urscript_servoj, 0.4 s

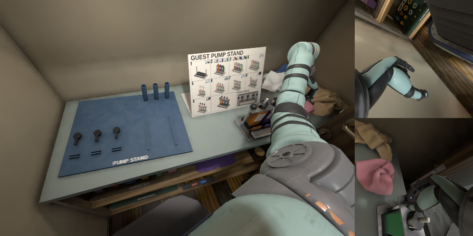R joints 30 58 51 52 31 -147 141, 228 -784 976, 1 0 -100, -90 -43 -1, 19, tips 11 23 104, 20 54 105, 5 55 105. L joints -37 9 -4 87 9 -43 3, 25 325 527, -48 23 -84, -86 5 50, 39, tips 13 -4 104, 12 -75 105, 6 -36 62. Torso joints 268. Base. Head -31 46. Camera 111 -44 1390, 52 -36 -78, -52 -85 5
servoj([0.5312, 1.0106, 0.8944, 0.9040, 0.5478, -2.5698, 2.4672]) # right
rq_move(194) # right
set_thumb([0.011, 0.023, 0.104]) # right
set_index([0.020, 0.054, 0.105]) # right
set_middle([0.005, 0.055, 0.105]) # right
servoj([-0.6476, 0.1502, -0.0776, 1.5143, 0.1579, -0.7455, 0.0459]) # left
rq_move(131) # left
set_thumb([0.013, -0.004, 0.104]) # left
set_index([0.012, -0.075, 0.105]) # left
set_middle([0.006, -0.036, 0.062]) # left
set_torso([0.268])
set_base([0.000, 0.000, 0.0000])
set_head([-0.5476, 0.8034])

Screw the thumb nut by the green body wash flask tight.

servoj([0.5818, 1.0214, 0.9033, 0.8380, 0.5079, -2.5910, 2.5324]) # right
rq_move(242) # right
set_thumb([0.015, 0.038, 0.099]) # right
set_index([0.019, 0.047, 0.103]) # right
set_middle([0.004, 0.048, 0.102]) # right
servoj([-0.6466, 0.1524, -0.0780, 1.5123, 0.1606, -0.7440, 0.0452]) # left
set_base([0.000, 0.000, 0.0003])
